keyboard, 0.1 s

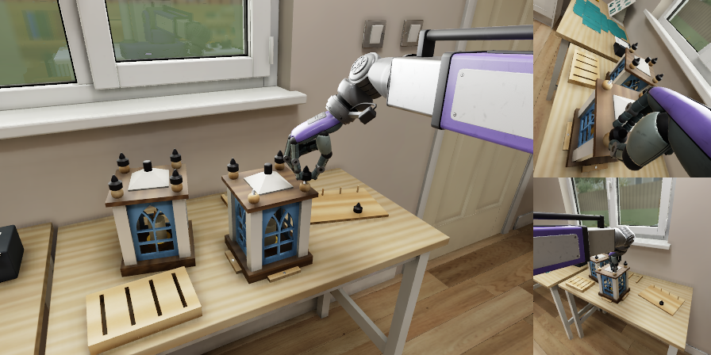R 86 314 654, -1 100 -1, -100 0 9, 17, tips 15 30 122, 23 61 122, 6 63 122, -8 28 65, -17 31 57. Base. Camera 550, 0 44 90, 100 -1 0

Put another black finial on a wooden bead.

> f2 x15
